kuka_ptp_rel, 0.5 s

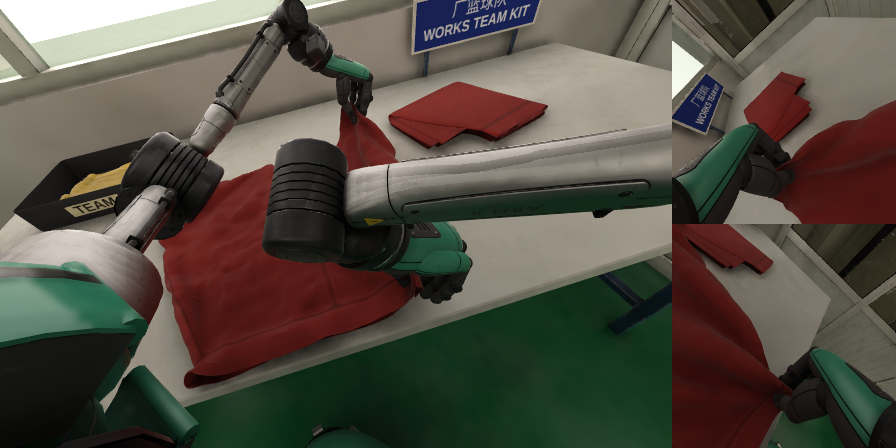R joints 120 -4 -94 108 -101 111 -37, 380 101 857, 1 1 -100, 82 -57 0, 0, tips 15 37 124, 21 52 126, 3 51 126, -13 47 122, -28 49 109. L joints 87 44 -40 57 79 -81 -35, 695 348 892, 1 -2 -100, -78 63 -2, 0, tips 16 -36 125, 21 -51 126, 3 -50 125, -12 -47 122, -28 -49 110. Torso joints 130. Base. Head 33 33. Camera 196 49 1162, 52 46 -72, 52 -84 -15

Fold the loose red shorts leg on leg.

R: PTP_REL {A1 4.67, A2 -1.84, A3 -0.08, A4 -0.72, A5 3.95, A6 -1.31, A7 0.13}
L: PTP_REL {A1 -0.88, A2 5.00, A3 2.54, A4 5.63, A5 2.36, A6 -1.85, A7 2.27}
